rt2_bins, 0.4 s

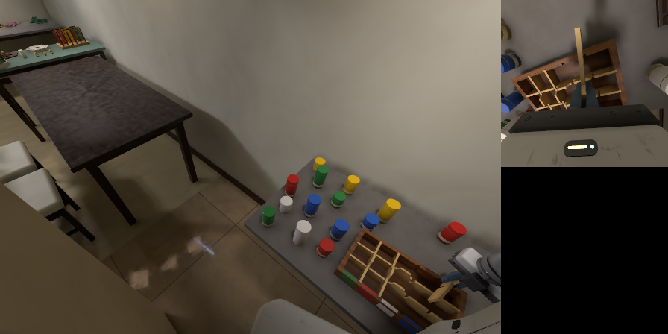R 412 -237 121, 7 13 -99, -55 -82 -15, 5. Base. Camera -3 184 773, 64 30 -71, 42 -91 0

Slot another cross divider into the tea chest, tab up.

0 111 171 102 130 123 174 254 128 128 128
